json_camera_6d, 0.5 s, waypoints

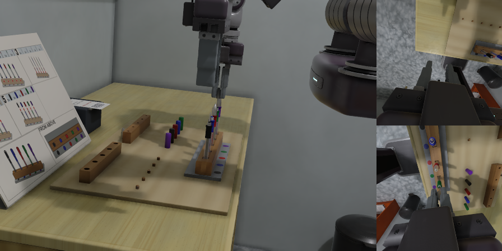R 74 -80 1138, -9 96 25, -99 -12 9, 10. L 31 -79 760, -8 96 25, 17 -24 96, 34. Base. Camera 369, 9 -96 -25
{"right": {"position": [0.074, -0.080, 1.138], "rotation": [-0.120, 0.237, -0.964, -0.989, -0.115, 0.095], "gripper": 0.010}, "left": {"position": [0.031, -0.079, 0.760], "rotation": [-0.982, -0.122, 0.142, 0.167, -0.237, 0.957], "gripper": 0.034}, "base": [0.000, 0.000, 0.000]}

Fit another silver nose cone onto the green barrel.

{"right": {"position": [0.072, -0.067, 1.141], "rotation": [-0.120, 0.237, -0.964, -0.989, -0.117, 0.095], "gripper": 0.000}, "left": {"position": [0.031, -0.079, 0.760], "rotation": [-0.982, -0.122, 0.142, 0.167, -0.237, 0.957], "gripper": 0.034}, "base": [0.000, 0.000, 0.000]}
